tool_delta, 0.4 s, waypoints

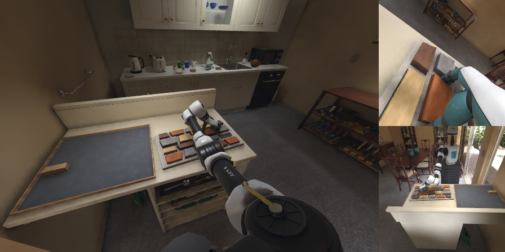R 152 548 659, 1 100 0, 98 -1 21, 88, tips 15 -5 125, 24 100 126, 6 97 126, -10 43 56, -22 42 51. Base. Head -38 36. Camera 1463, 1 61 79, 100 -2 0

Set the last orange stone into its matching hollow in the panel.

R500500483500500500501t500500500i500500500m500504500r500500500l500500500 B500500500 E501500
